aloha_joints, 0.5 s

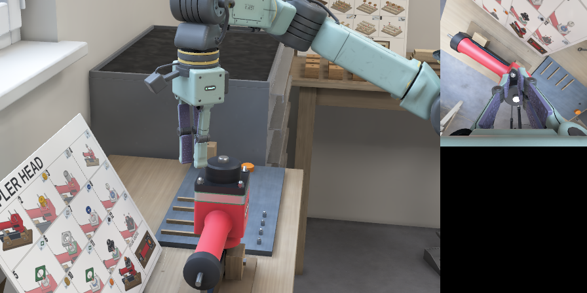R joints 24 114 -83 79 -67 100 37, 753 179 232, 0 0 -100, 36 -93 0, 15. Torso joints 601. Base. Camera 843 1219 628, -11 -93 -34, -99 11 3
[0.424, 1.994, -1.456, 1.372, -1.169, 1.751, 0.643, 0.13, 0.601, 0.000, 0.000, 0.000]

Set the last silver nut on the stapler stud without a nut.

[0.597, 2.072, -1.338, 1.384, -1.103, 1.860, 0.519, 0.16, 0.601, 0.000, 0.000, 0.000]
